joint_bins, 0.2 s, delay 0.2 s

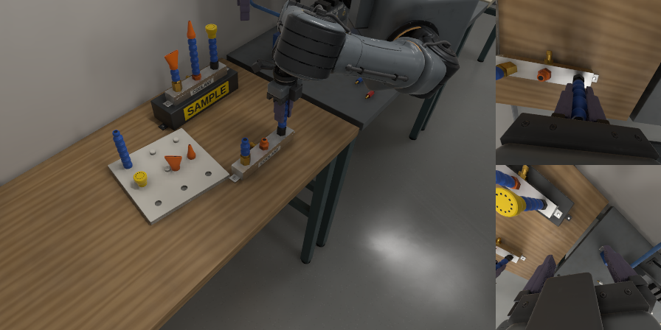R joints -19 137 39 126 -68 40 159, 381 -270 257, 0 0 -100, 0 -100 0, 94. L joints 117 24 -107 136 -69 13 -28, 305 82 105, 0 0 -100, -75 -66 0, 24. Torso joints 384. Base. Camera 489 891 804, -7 -67 -74, -99 11 -1

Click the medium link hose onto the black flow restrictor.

128 128 128 128 128 128 128 255 125 127 126 128 129 125 128 39 128 128 128 128
